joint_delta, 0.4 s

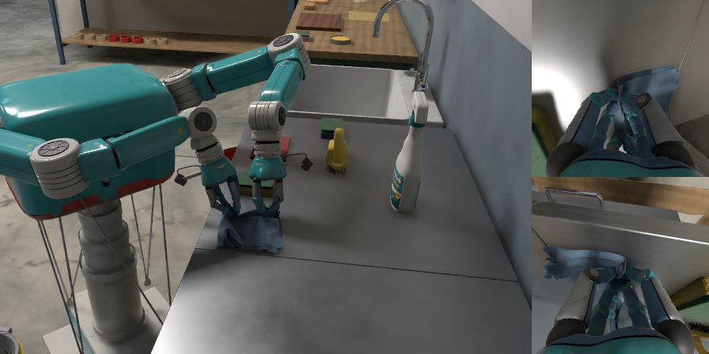R joints 103 4 -65 72 67 -88 -8, 480 156 21, 41 15 -90, -11 99 11, 0, tips 0 -11 123, 7 0 122, 0 3 125, -6 0 124. L joints 111 70 -98 107 -80 57 64, 531 217 22, 32 -20 -93, 94 13 30, 2, tips 0 6 123, 9 0 124, 0 -10 122, -8 0 123. Torso joints 298. Camera 1265 -362 653, -68 53 -50, 60 80 2

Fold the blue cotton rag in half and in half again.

R504501504501503495501623t500442499i566500499m500563498r438500499 L499500500499501500498498t500466469i457500452m500540458r541500456
